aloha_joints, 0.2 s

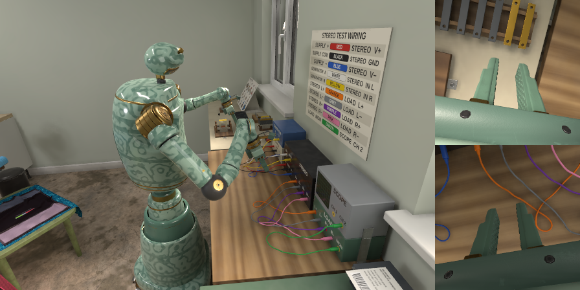R joints 45 23 -42 116 80 -138 103, 497 -138 155, 41 0 -91, 0 -100 0, 23. L joints 2 60 17 109 91 -101 40, 444 505 160, 39 1 -92, 1 -100 -1, 23. Torso joints 311. Base. Camera 272 -1104 707, 2 91 -41, 100 -5 -7
[0.027, 1.051, 0.296, 1.895, 1.591, -1.770, 0.695, 0.21, 0.787, 0.407, -0.739, 2.031, 1.398, -2.413, 1.799, 0.21, 0.311, 0.000, 0.000, 0.000]

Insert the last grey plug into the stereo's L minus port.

[0.028, 1.052, 0.295, 1.895, 1.590, -1.770, 0.696, 0.21, 0.818, 0.446, -0.779, 2.107, 1.531, -2.508, 1.952, 0.21, 0.311, 0.000, 0.000, 0.000]
